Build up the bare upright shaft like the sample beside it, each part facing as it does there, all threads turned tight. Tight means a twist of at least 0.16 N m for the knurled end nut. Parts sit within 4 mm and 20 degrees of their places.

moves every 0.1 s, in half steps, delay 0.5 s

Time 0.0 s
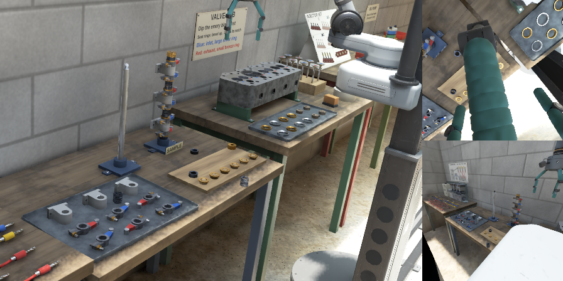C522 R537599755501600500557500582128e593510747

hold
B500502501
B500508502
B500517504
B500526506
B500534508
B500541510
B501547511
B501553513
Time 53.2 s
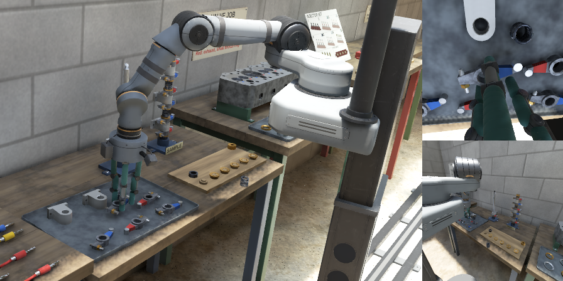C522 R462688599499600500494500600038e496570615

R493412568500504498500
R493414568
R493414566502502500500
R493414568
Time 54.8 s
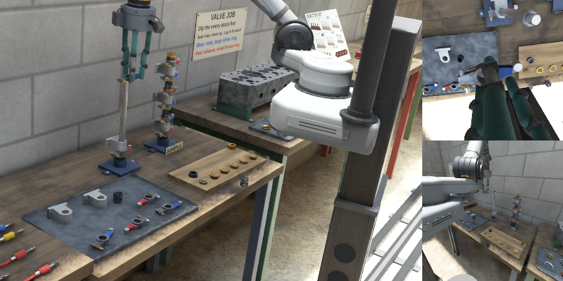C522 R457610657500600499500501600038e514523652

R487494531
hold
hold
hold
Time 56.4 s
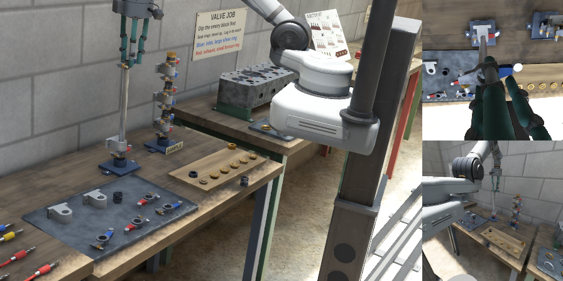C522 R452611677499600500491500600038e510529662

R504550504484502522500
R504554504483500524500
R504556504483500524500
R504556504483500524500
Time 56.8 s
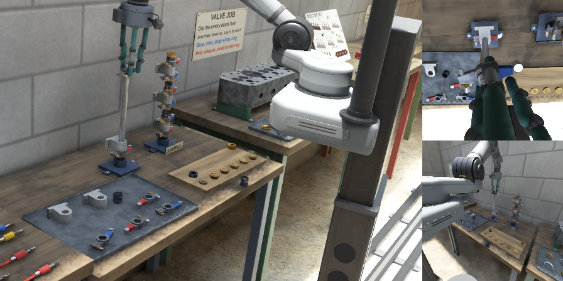C522 R452620677494600496489503599038e512531665

R504554504483500524500
R502554504484500522500
R502562504488500515500
R500574504495500508500
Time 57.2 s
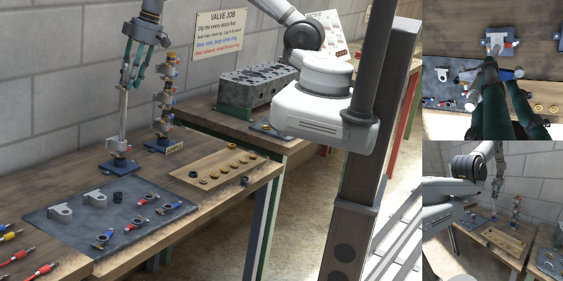C522 R453631677479597486488512599038e518533670

R500586502
R498594502
R498594502
R500586502
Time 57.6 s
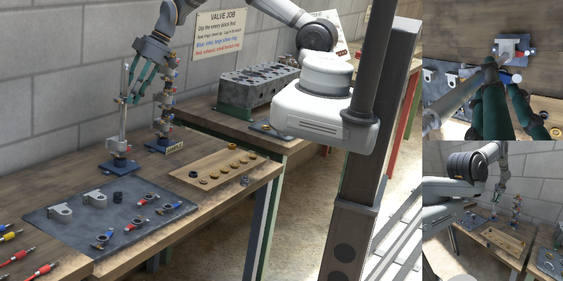C522 R453643677463589474486522596038e525541678

R500562502
R500538502
R500516502
hold
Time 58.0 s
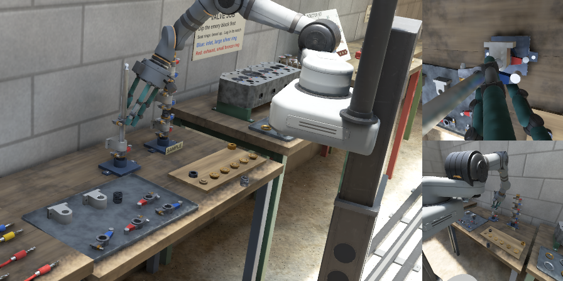C522 R453662677462588473485523596038e522555681

hold
R500498502500502500514
hold
R500498502500500500500
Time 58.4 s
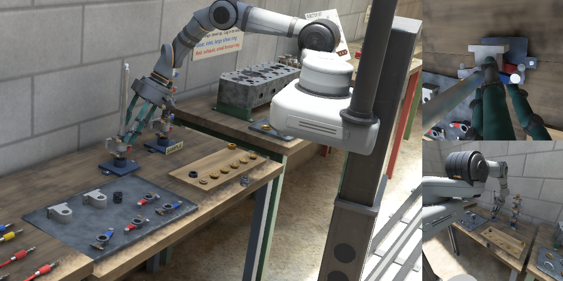C522 R453675677462588473485523596038e521567681

hold
hold
hold
hold
hold
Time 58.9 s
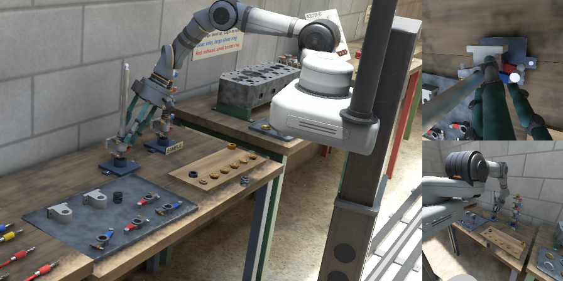C522 R453675678461588474486523596046e520568682

R513478509
R528458521500500500505
R553456536
R570470543500498500500
R571486531504492498500
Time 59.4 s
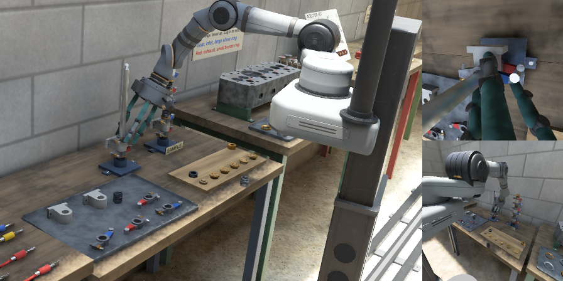C522 R453675678461588473485523596052e520568682

R563498511509486495500
R565506495513478493500
R574512488515472491500
R582514484517468492500e532482481
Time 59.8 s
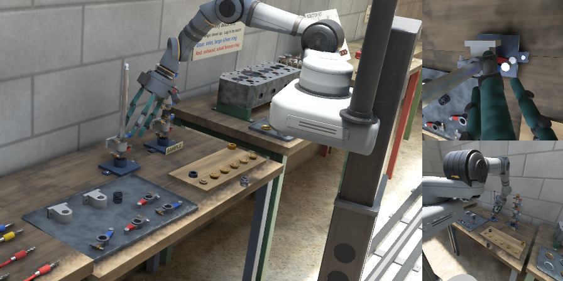C522 R459668682461588474486522596057e526561684

R586514483517468492500
R588514483517468492500
R588516483515468490500
R590516483513466487500
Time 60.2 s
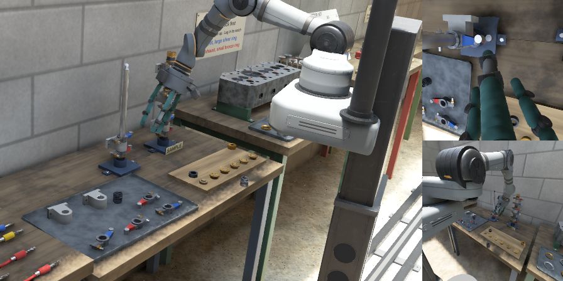C522 R474667686466591476476517596057e535556685

R592514483513466487500
R594514482511466489500
R592516481511468489500
R580526484509470487500e495494493
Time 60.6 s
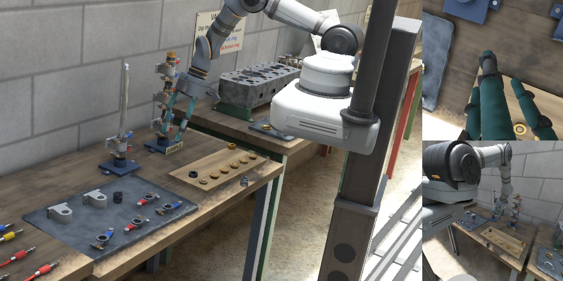C522 R495670682477596482452505588057e544551680

R564536486507472489500e480510500
R537546490505478490500e476528498
R517548494505484492500
R506532497
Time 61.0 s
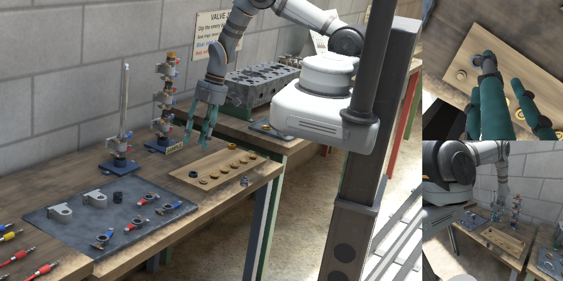C522 R513673679487598486434502575057e548548677

R502512500500498498500
R500500500
hold
hold
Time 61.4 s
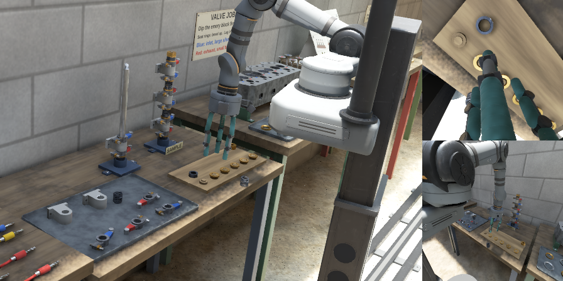C522 R527680676497599490420503560057e546550676

hold
R498522496
R499544492
R499548492
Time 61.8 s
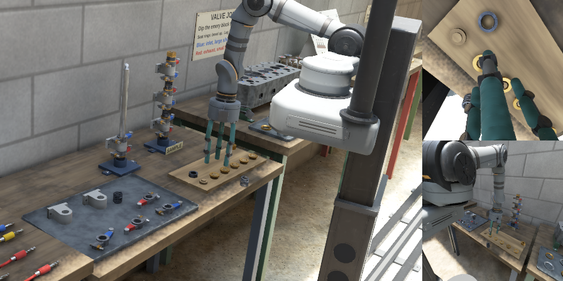C522 R528684675499600491418504557057e544554676

R498540496
R498524498
hold
hold
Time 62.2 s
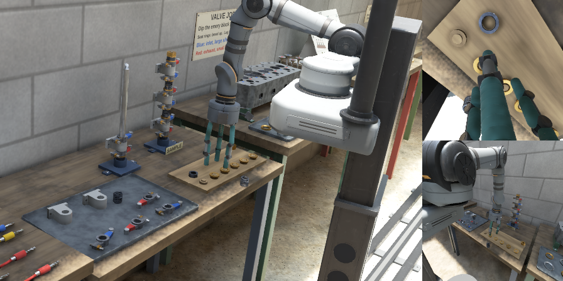C522 R528689674499600491418505557057e543558675

hold
R502500500500500500482
hold
hold
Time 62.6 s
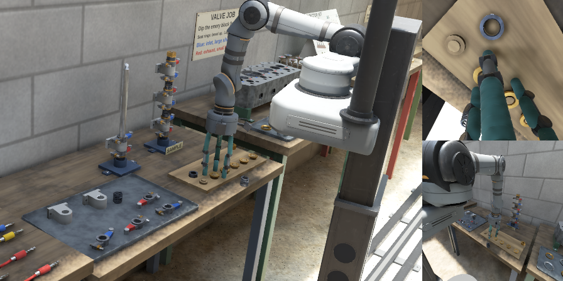C522 R527694674499600491418505557057e542564675

hold
hold
hold
R498484500
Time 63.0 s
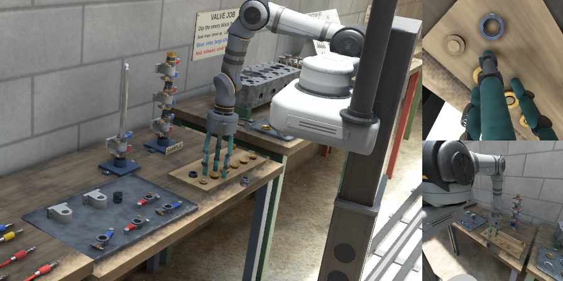C522 R527694674499600491418504557051e542564675

R498458500
R490434501500506500500
R476420500500516500500
R462412498500524498500
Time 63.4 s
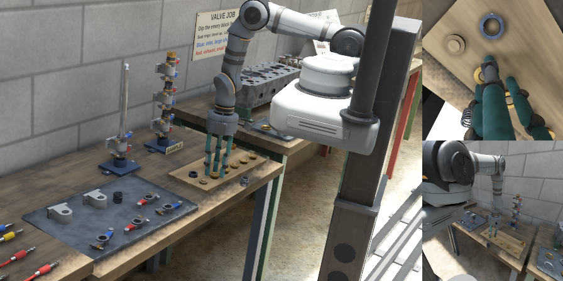C522 R528694674499600491418504557040e542564675

R454406499500530498500
R450404499502532498500
R450402497502532498500
R450402495500532498500
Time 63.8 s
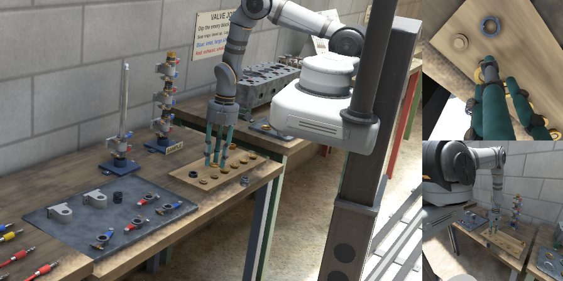C522 R525681674498600491421504561040e542551674

R450402497500532498500
R450402497500532500500
R450404497500534500500
R448404497500534500500
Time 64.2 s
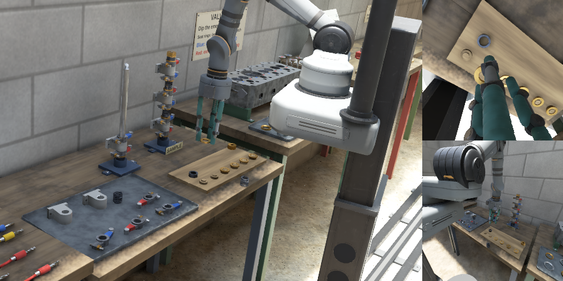C522 R515660674497600493437503578040e538531672

R446402496500532500500
R446402496500532500500
R448402497500532500500
R442406498500532500500
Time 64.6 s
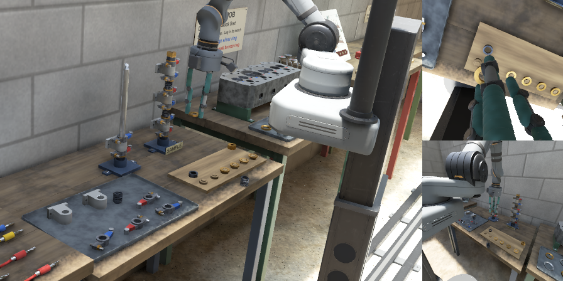C522 R506641673496600494455504589040e540520669

R432414501500532500500
R417432503498532500500
R403450508498532500500
R394466511500530500500
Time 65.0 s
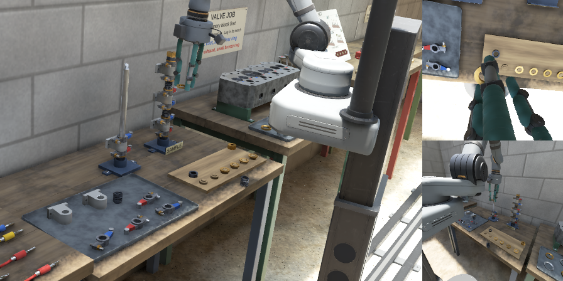C522 R493617672494600495481503598040e544510662

R390478511502528502500
R402488510502524502500
R423494510500518502500
R449496509500510504500
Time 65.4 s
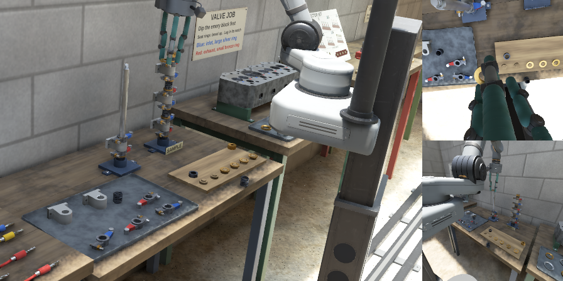C522 R479603673493600496502504600040e540510661

R476498503
R494498501502502502500
hold
R500500500
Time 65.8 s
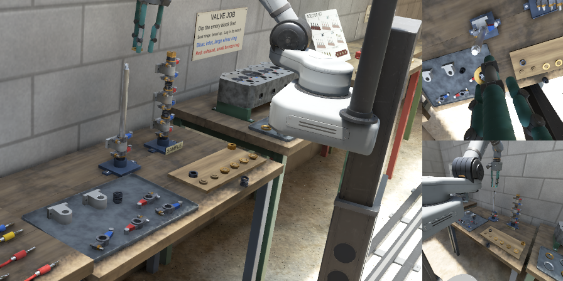C522 R458599675493600497522504598040e521517660

R500510500
R500526500e497512508
R498540500502500500500
R498546500
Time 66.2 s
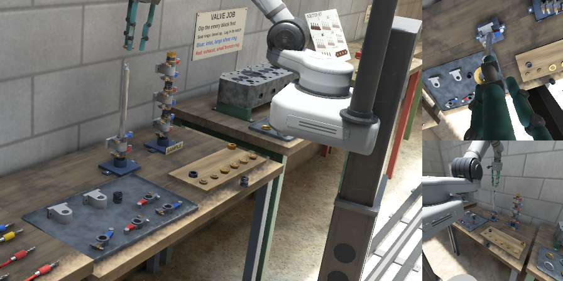C522 R453598676492600498525504597040e515521660

R498544498
R500538500
R500526500
R500512500
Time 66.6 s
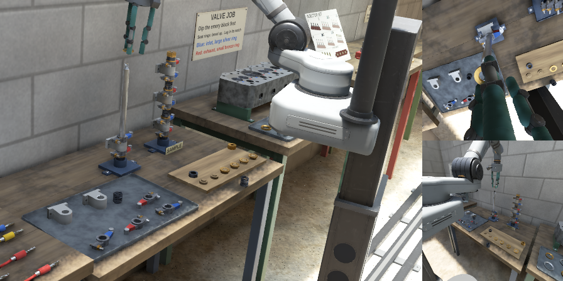C522 R453602676492600498525504597040e515522661

hold
hold
hold
R500502500
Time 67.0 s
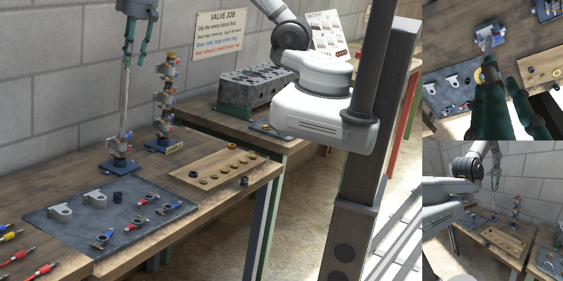C522 R453612676492600499525503597040e514525662

R500506500
hold
hold
hold
R500506498
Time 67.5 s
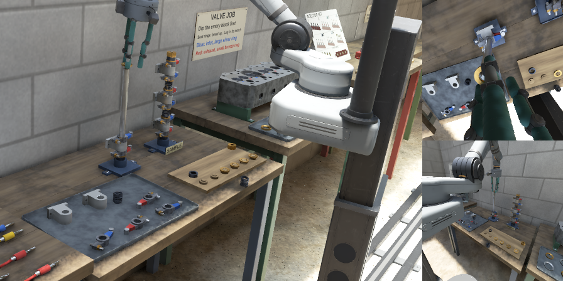C522 R453612676491600499525503597040e515525662

R500512498
R500516500
R500520500
R500526500
R500532500
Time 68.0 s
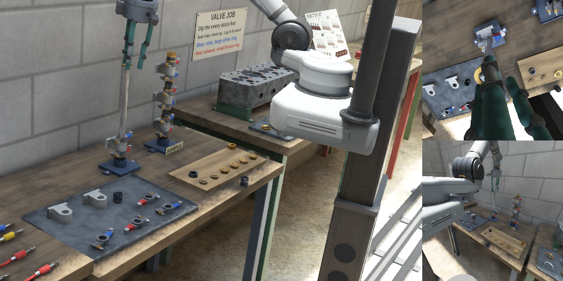C522 R453613676491600499525503597040e514525662

R500536500499500508500
R502538500496500518500
R504544500494500523500
R504550500493500525500
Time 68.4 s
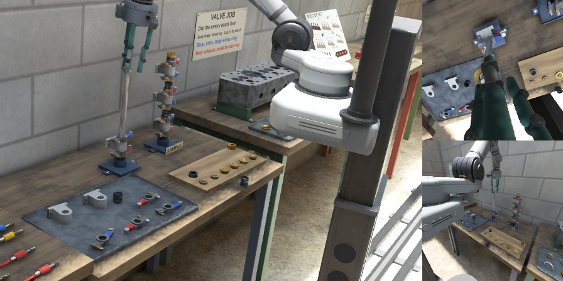C522 R453616676491600499525503597040e514526662

R502554500491500527500
R502552500491500527500
R502550502493500527500
R504550502493500525500
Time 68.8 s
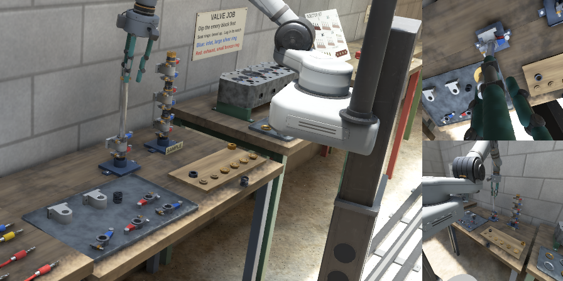C522 R453624676486599498525506597040e516527664

R504558502496500518500
R502568502
R500580502
R498590502498500502500
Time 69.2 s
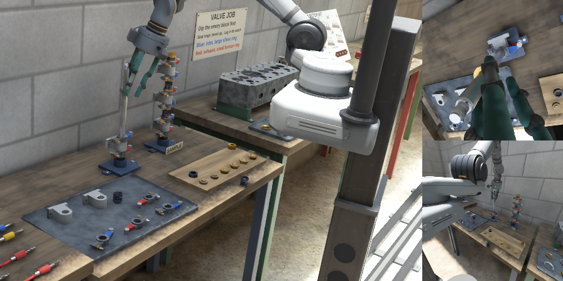C522 R453636676467594492523516596040e523530669

R500588502
R500578502
R500556500
R498534500
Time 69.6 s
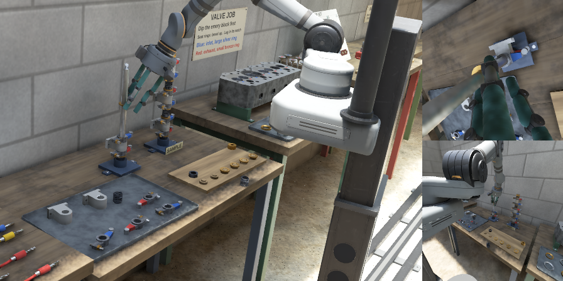C522 R454651676455589490521521595040e527546672

R500514500
R500504502
hold
hold
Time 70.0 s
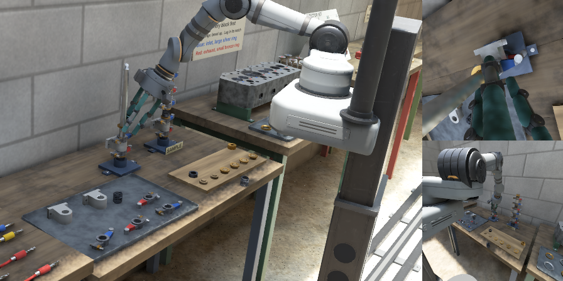C522 R454667676454588489520522595040e526559673

R500500500500500500514
hold
hold
hold
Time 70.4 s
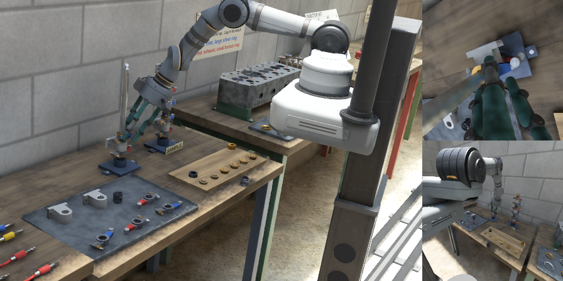C522 R454672676454588489520522595040e526563673

hold
hold
hold
hold
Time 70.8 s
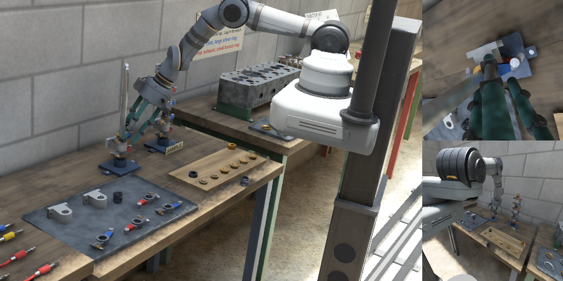C522 R454672676454588489520522595049e526563673

R514478503
R533458509
R559456516
R573470514500498498495
R553486495500492496500
R523500470498488496500
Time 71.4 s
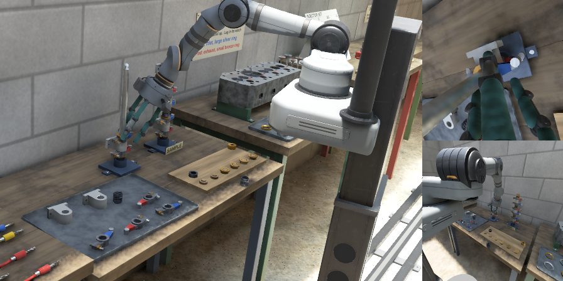C522 R454672676454588489520522595054e526563673

R500510440499482492500
R489514414501476490500
R482516400503472488500
R481518393505470486500
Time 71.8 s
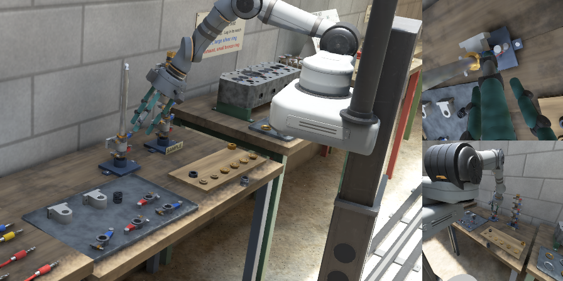C522 R465664679454588489520522595053e537555673

R479518393509470487500
R481518393512470485500
R483518394514472483500
R481518395518474484500
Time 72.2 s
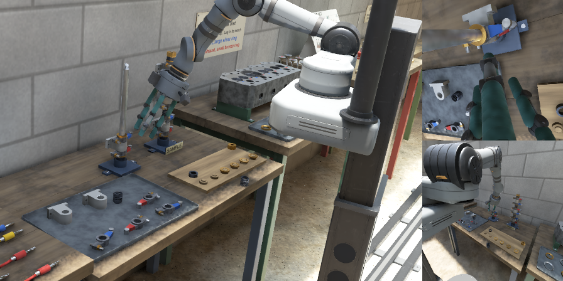C522 R467665667460590484508521597049e534553669

R480518397520474482500e408492394
R484518402520476482500e421502391
R488528420520478484500
R490542441518480486500
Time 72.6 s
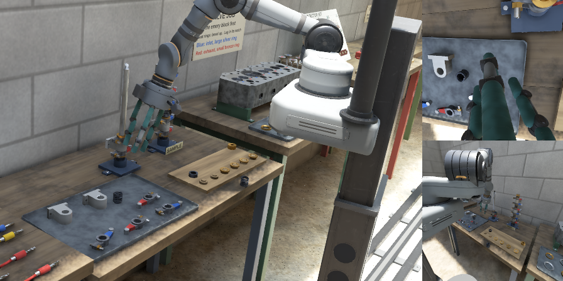C522 R463669644474595482488515598049e518551656

R496552465511484487500
R499550486505488492500
R500530498
R500510500500498500500
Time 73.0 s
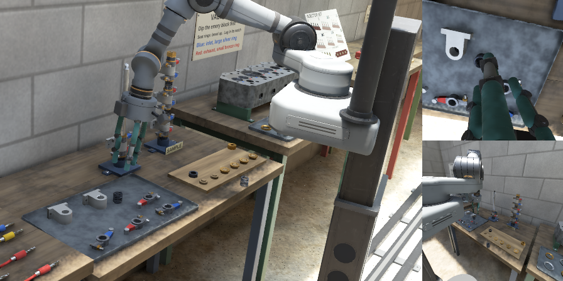C522 R459673622490599491471505595049e498550635

hold
hold
R500522500
R500542500
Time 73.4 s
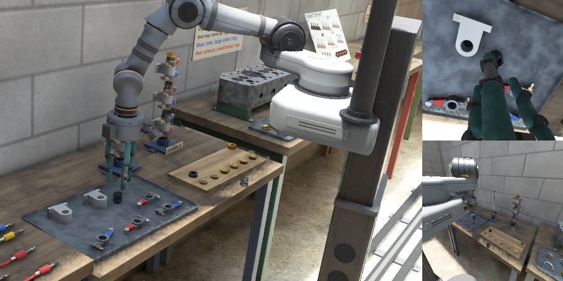C522 R458683614500600500459500591049e489559623

R500548498
R498542498
R500526500
hold
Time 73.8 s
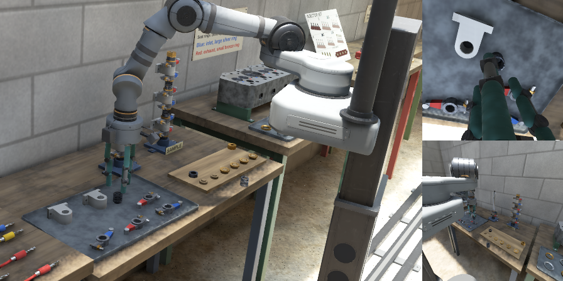C522 R458684614500600500458500591049e489561623

hold
hold
R500500500500500500482
hold
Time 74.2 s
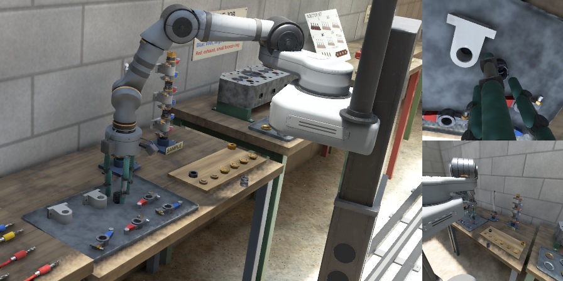C522 R458693614500600500458500591049e487569622

hold
hold
hold
hold
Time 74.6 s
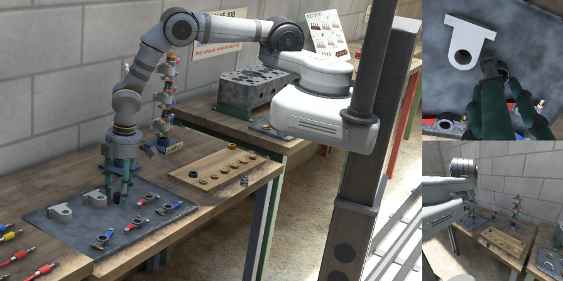C522 R458694614500600500458500591049e487570622

R500494500
R500472500
R500446504
R500426518500498500500
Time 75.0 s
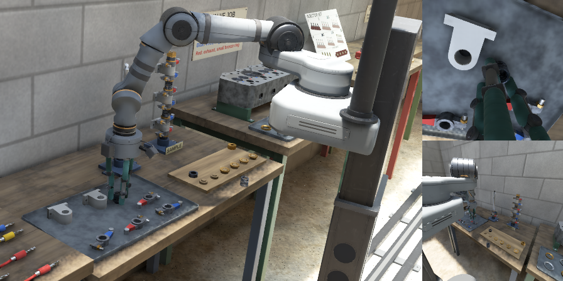C522 R458695614500600500458500591033e487570622

R498414534500496500500
R497408544
R499406550500496498500
R499406552
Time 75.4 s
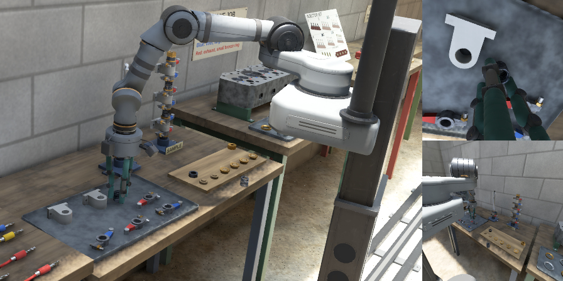C522 R458692614500600500458500591033e488567622

R496404554502496498500
R497404552502494498500
R499404552500496498500
R498404554500496498500
